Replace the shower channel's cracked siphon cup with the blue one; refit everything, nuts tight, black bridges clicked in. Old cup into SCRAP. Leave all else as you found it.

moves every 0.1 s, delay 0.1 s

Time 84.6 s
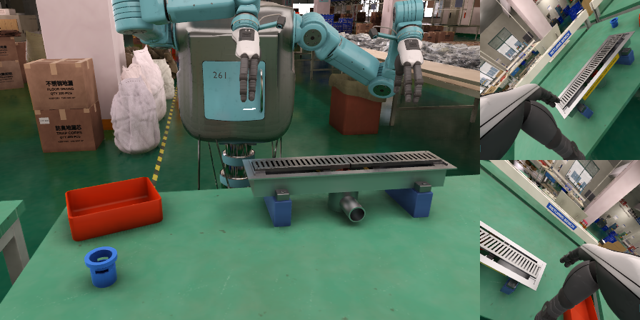C521 R505540465500600500493500400096t515488623i521606624m504606625e434498494 L606549495500600500507500600096t515512623i521394624m504394625e619552567

hold
B502503505
B507509518
B513518534
B518527549
B521533559
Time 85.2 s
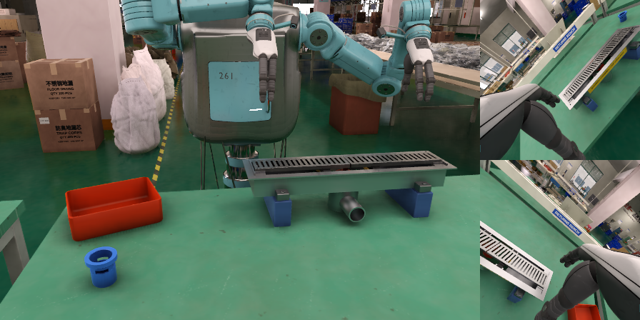C521 R518540462500600500501500400096t515488623i521606624m504606625e442498488 L617548499500600500500500600096t515512623i521394624m504394625e623552570

B523536564
B523536565
B521533560
B518527551
B513520537
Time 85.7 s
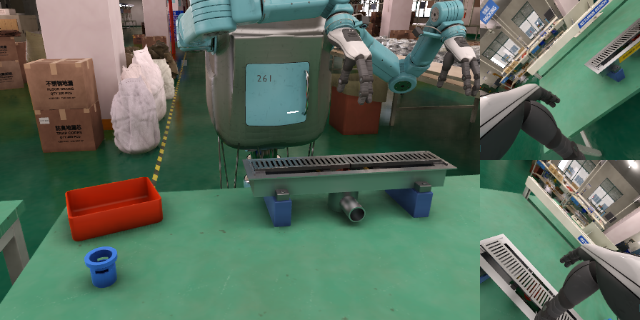C521 R566540458500600500524500403096t515488623i521606624m504606625e485498466 L653549518500600500476500597096t515512623i521394624m504394625e641552588

B507511521
hold
hold
hold
hold
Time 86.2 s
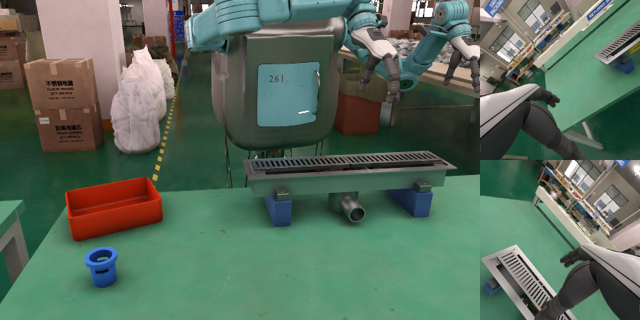C521 R576540459500600500529500404096t515488623i521606624m504606625e499498461 L659548523500600500471500596096t515512623i521394624m504394625e646552595

hold
hold
hold
hold
R502502502502500499500
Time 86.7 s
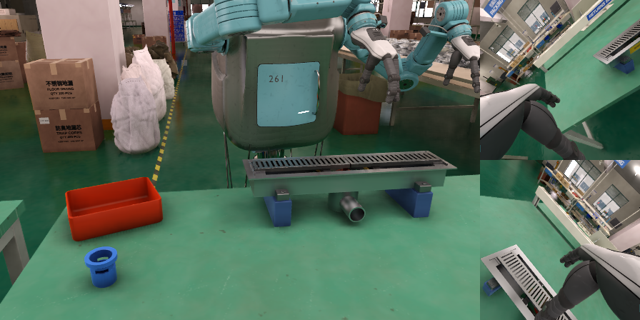C521 R576540459500600500529500404096t515488623i521606624m504606625e498498461 L659548523500600500471500596096t515512623i521394624m504394625e646552595

R503504506506501496500
R506506510510502493500e497505498
R508508514514503491500e496503498
R511509519519505489500e494507497
R513508524524507486500e493512496
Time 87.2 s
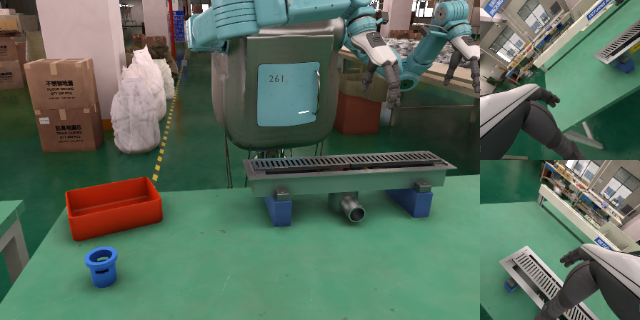C521 R579543465511598517527513405096t515488623i521606624m504606625e497500461 L659549523500600500471500596096t515512623i521394624m504394625e646552595

R515505528529509484500e491515495
R516501531534512483500e489517495
R518494532539515482500e488518495
R519485531544518482500e485519495
R518476528550521483500e485521496
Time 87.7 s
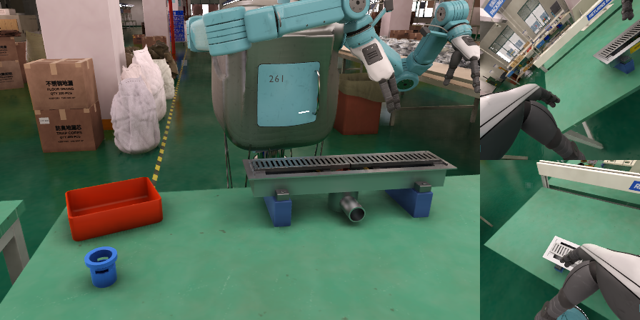C521 R589542482545565561518561423096t515488623i521606624m504606625e493508458 L659549523500600500471500596096t515512623i521394624m504394625e646552595

R516466521554523484500e484521497
R514458512558524486500e482521497
R511453501561525488500e482520498
R508450489564525490500e482518499
R503451479566523492500e481513499
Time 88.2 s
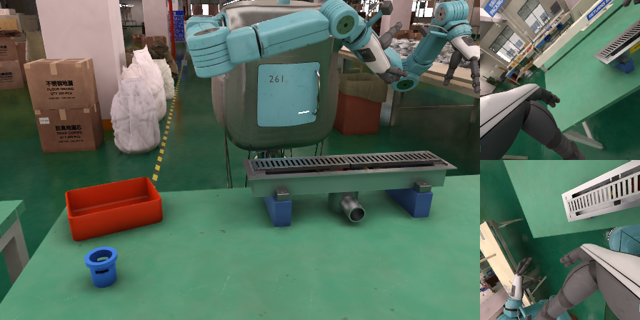C521 R598518489581480556521598504096t515488623i521606624m504606625e485518457 L659548523500600500471500596096t515512623i521394624m504394625e646552595

R499455470567521494500e482512500
R495462462568520496500e483509500
R492471457568519497500e483505500
R489482454567517498500
R486492453566516498500
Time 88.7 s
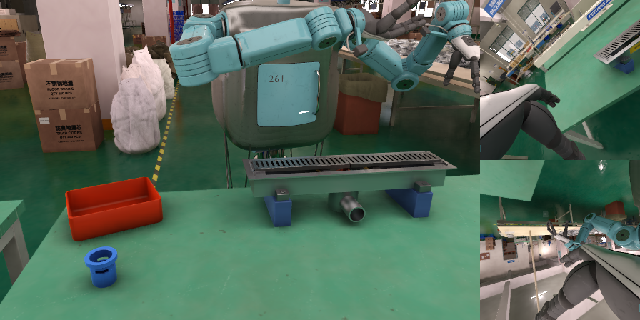C521 R597497467585455472545533583096t515488623i521606624m504606625e475523456 L659549523500600500471500596096t515512623i521394624m504394625e646552595

R483504453566517497500
R480517456565518497500
R477528459563519498500e485496500
R473536463560521498500e485492500
R469541469557523498500e486493501
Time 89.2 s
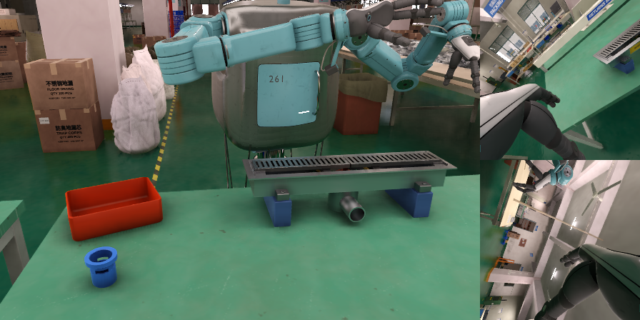C521 R586507442566520427568443547096t515488623i521606624m504606625e467522456 L659549523500600500471500596096t515512623i521394624m504394625e646552595

R465547477553525498500e487496502
R462549484549526499500e487496502
R459549491544527501500e489496502
R457547497540528502500e489495501
R456543502535528503500e490495501
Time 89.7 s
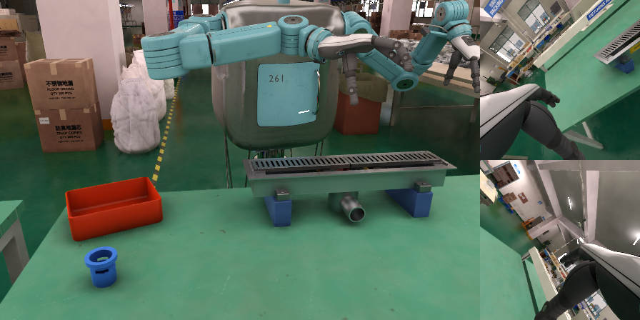C521 R565534434536579450567441455096t515488623i521606624m504606625e460520457 L659549523500600500471500596096t515512623i521394624m504394625e645552595

R456538506530528504500e491496501
R457533510525526505500e492496502
R459528512521524506500e493496502
R463523512518522507500e494497501
R467519511514519507500e496497501
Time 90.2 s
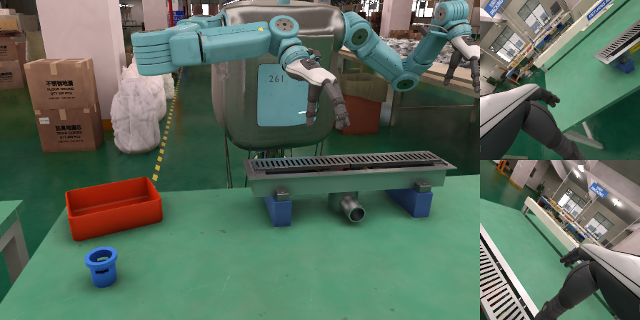C521 R542553439513598482536479409096t515488623i521606624m504606625e454518458 L659548523500600500471500596096t515512623i521394624m504394625e646552595

R471514510511516506500e496498501
R476510509508513505500e496498501
R483507507506509504500
R489504505504506503500
R494502502
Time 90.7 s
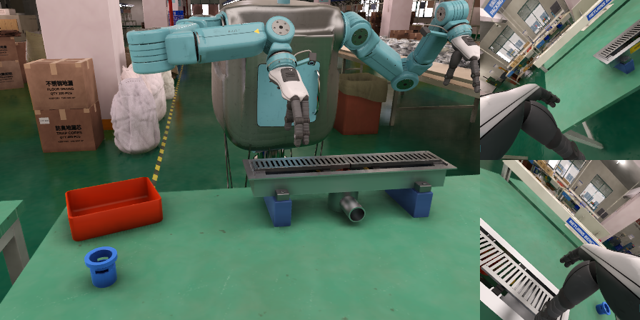C521 R528559444502600497514497401096t515488623i521606624m504606625e452517459 L659548523500600500471500596096t515512623i521394624m504394625e646552595

R498500500500501501500
R500500500
hold
hold
R501500500t500504501i500496501m500496500 L494500494t500496501i500504501m500504500e503493503
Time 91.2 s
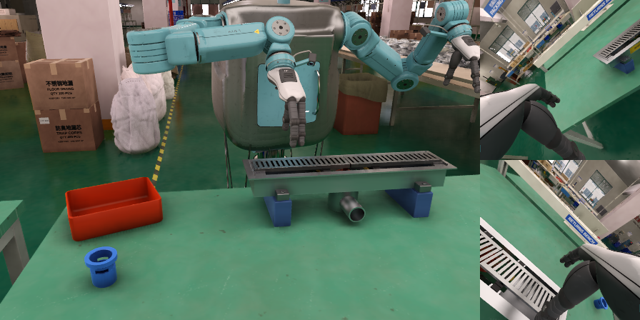C521 R527560445500600498512498401096t515488623i521606624m504606625e452517459 L659549523500600500471500596096t515512623i521394624m504394625e646552595

R502500500t500510501i500490501m500490500 L486500486500501500500t500490501i500510501m500510500e507485505
R503500500t500511501i500487501m500488500 L475500476500502500500t500489501i500513501m500512500e513480499
R504500500t500513500i500488500m500488500 L467500468t500487500i500512500m500512500
R506501500t500504500i500499500m500499500 L463500463499502500500t500496500i500501500m500501500
R507501501t500518500i500490500m500494500 L461499462499502500500t500482500i500510500m500506500
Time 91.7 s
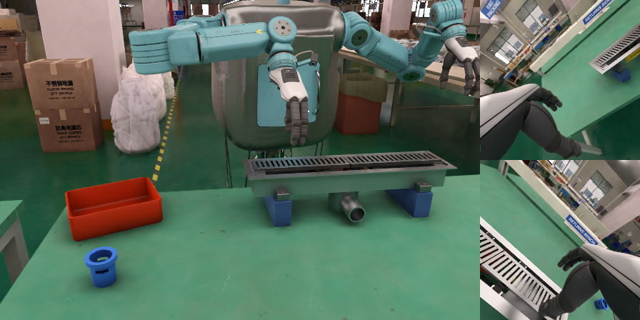C521 R529560445500600498512498401074t515502624i521590626m504592625e453518458 L648549512500600500473500596074t515498624i521410626m504408625e651544594

R507502501t500503500i500497500 L460499462499503500500t500497500i500503500
R507503500t500513500i500492500 L461499462t500487500i500508500
R506504500t500495500i500502500 L463500463499502501500t500505500i500498500
R505505500 L464500463499502501500e500406458
R504506501 L463500463499502501500
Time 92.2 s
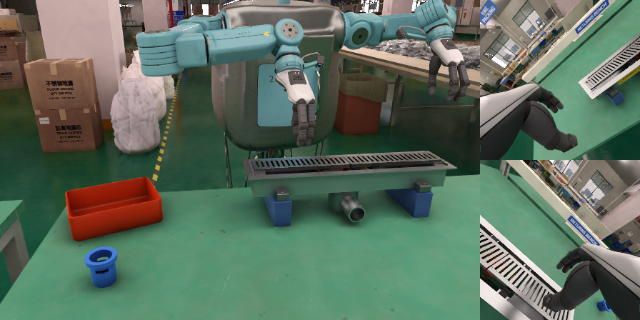C521 R532561445500600498512498401061t515511625i521586626m504588625e457518457 L629548492501600500476500597061t515489625i521414626m504412625e662508581

R503507501 L460500461499503501500
R502509500 L460499460
R501510500 L460499461498502500500e476471441
R500510500 L460499461498503501500e476483446
R500510500 L461500461499503501500e476493448
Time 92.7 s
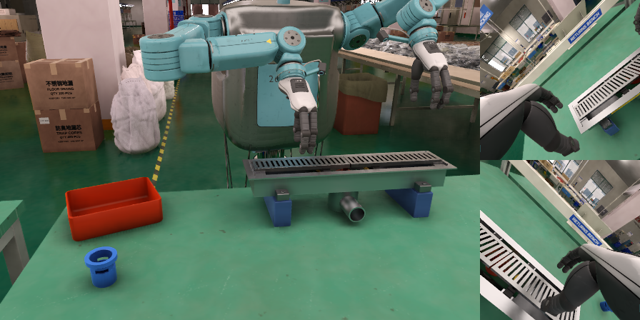C521 R534566445500600498512498401066t515506625i521588626m504588625e458521457 L608549472501600500480501598067t515494625i521412626m504412625e652477550

R500510500 L461502461499503500500e479506449
R500509500 L462506463e480515451
R500507500 L469517469499502501500
R500506500 L477528477499503501500e488524467
R500505500 L487539488e499535476
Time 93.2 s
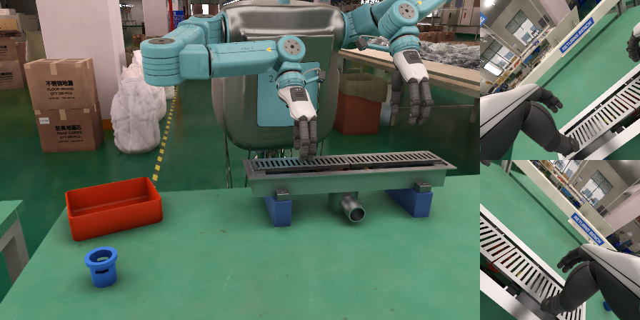C521 R534570445500600498512498401066t515506625i521588626m504588625e458523458 L590554454500600499485501599067t515494625i521412626m504412625e641479524

R500505500 L496545496499502500500e505539484
R500504500 L500538500e505530490
L501526500499501500500e504520496
L500513500
hold
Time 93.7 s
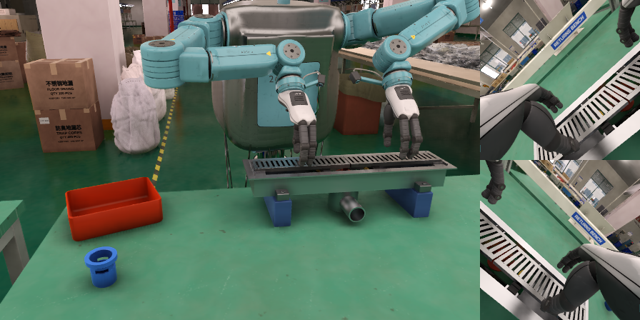C521 R533572445500600498512498401066t515506625i521588626m504588625e458524458 L588571452500600498488502599067t515494625i521412626m504412625e641495516

hold
R500501500
hold
R500503501 L500503500
R501510502 L500510502
R501514502501500500500 L500514502
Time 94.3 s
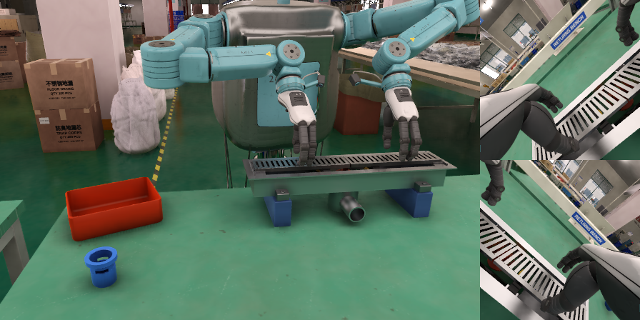C521 R533572445500600498512498401066t515506625i521588626m504588625e458525458 L588572452500600498487502599067t515494625i521412626m504412625e641496515

R500513501e501503501 L501513502
R500509500 L501508501
R500505500
hold
Rt501500500 Lt500502499
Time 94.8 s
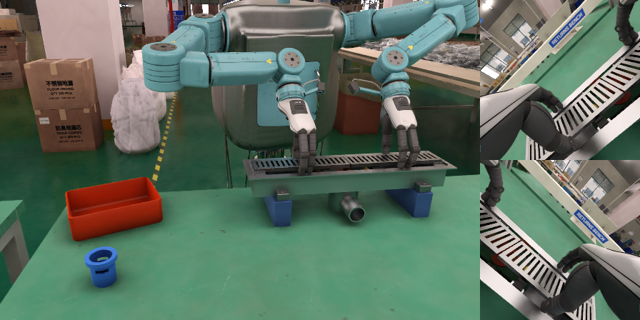C521 R534577446501600499512499401067t515506625i521588626m504588625e458526458 L588577453500600498487502599066t515493625i521412626m504412625e641498515

hold
Lt500503499
Rt501501500
hold
Lt500503500i500499499
hold
Rt502501500
hold
Lt499503501i500500501m500500501
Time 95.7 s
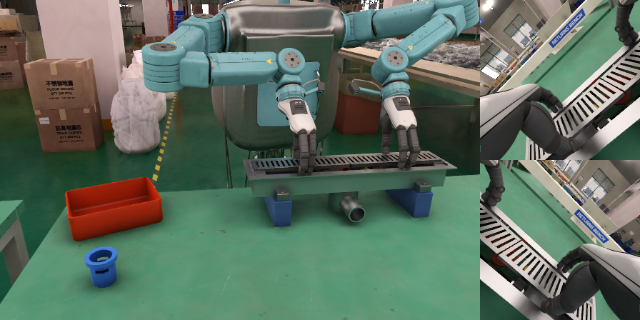C521 R534577446501600499512499401067t515505624i521588626m504588625e458526458 L588577453500600497488503599067t515494624i521412625m504412625e641498515

Rm500501500
Li500501500
Rt502502500 Lt499504500m500499500
Lt500500499i500501500m500501500
Lt500493499i500504500m500503499
Rm500500501 Lt500488499i500507500m500504499
R500500500t502502501 L500497499500500500500t500503500i500499500m500499500
R500498500 L500489499i500496500
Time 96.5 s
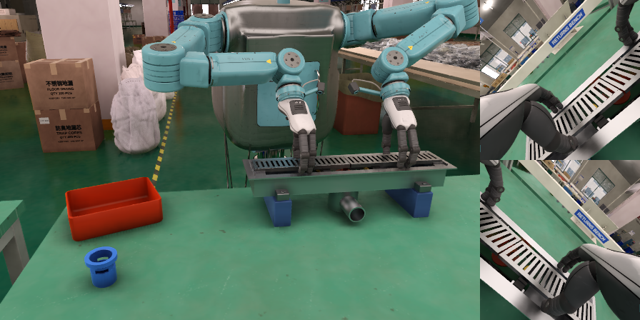C521 R534577446500600499513499401067t515506624i521588626m504588625e458526458 L588577453500600498488502599059t515489624i521415625m504414625e641498515

R500498500499500500500t501501501 L500484499t500508500
R499498500t499499500 L500489500t500503500
hold
Lt500499500
hold
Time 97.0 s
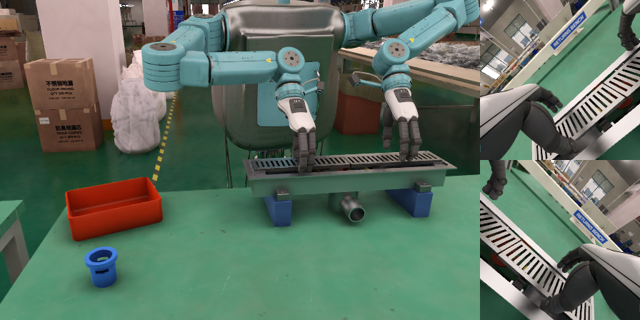C521 R534576446500600498513498401066t516506625i521588626m504588626e458526458 L588572453500600497487503599069t515495624i521412625m504412625e641495516

L502492503500501500500i500501500
L506480508500503500500
L509472510500505500500
L510470511501506500500
L516476518501506500500
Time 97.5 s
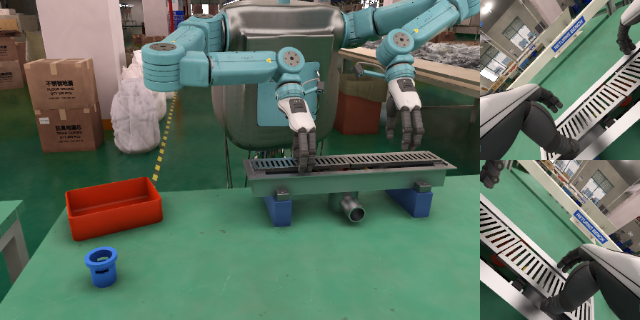C521 R534576446500600498513498401067t515506625i521588626m504588626e458526458 L590565455500600497491503600068t515495624i521412625m504412625e644491521

R500500500 L524487528500506500500
L530495535500506500500
L531499535501506500500e524502550
L525500529501504500500
L518500521500503500500
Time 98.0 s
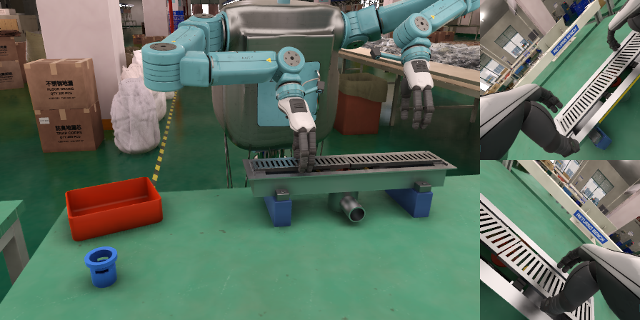C521 R534576446500600498513498401067t515506625i521588626m504588626e458526458 L603559469500600498502502600068t515495624i521412625m504412625e655489542

L510501512
L504501504
L501500500501500500500
hold
L500500500
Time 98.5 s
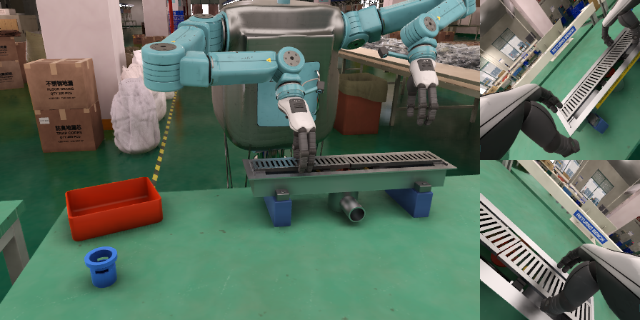C521 R534576446500600498512498401067t515506625i521588626m504588626e458526458 L608559475500600498505502600068t515495624i521412625m504412625e659491552

hold
L502500500
L506499500500498500500
L511498500499496499500
L516498500499495499500e501498509
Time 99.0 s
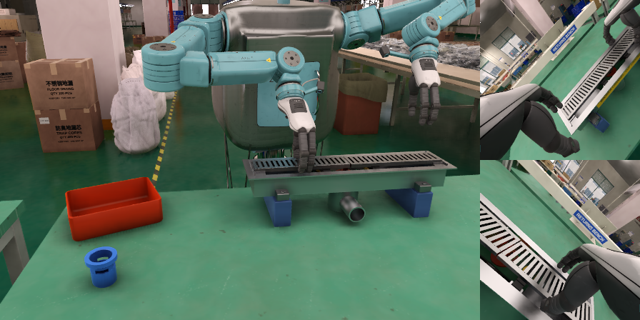C521 R534576446500600498513498401067t515506625i521588626m504588626e458526458 L609558475500600498503502600068t515495624i521412625m504412625e659491552

L520497501499494499500e502498513
L525496502499492499500e503500517
L529495504499490498500e503503518
L532495505498488499500e502503520
L534496506498488500500e503505524
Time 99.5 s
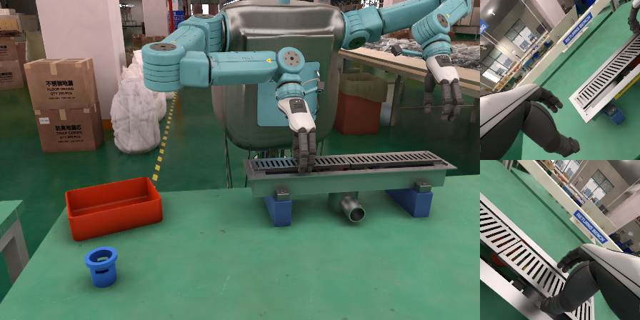C521 R534576446500600498513498401067t515506625i521588626m504588626e458526458 L622556477503600496489504599068t515495624i521412625m504412625e660492560

L535497508498487501500e503509525
L535498510498486501500e503511526
L534500510498486502500e502513524
L530502511498486504500e502519524
L526505511498487506500e501523522
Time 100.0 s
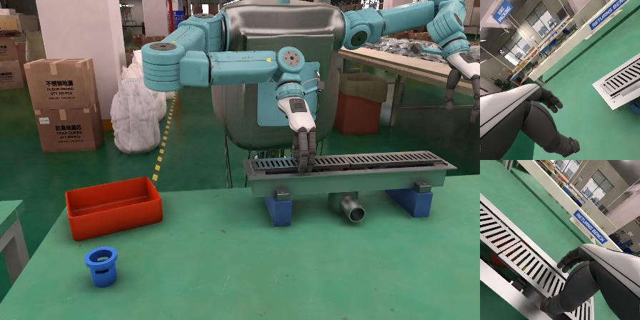C521 R534576446500600498513498401067t515506625i521588626m504588626e458526458 L640555481501600492465508594068t515495624i521412625m504412625e661497573

L521508509498488507500e500527517
L515511506499489508500e501529513
L508514503499491509500e500532508
Re500501500 L501516499499493509500e499534503
L494516495499495509500e499535497
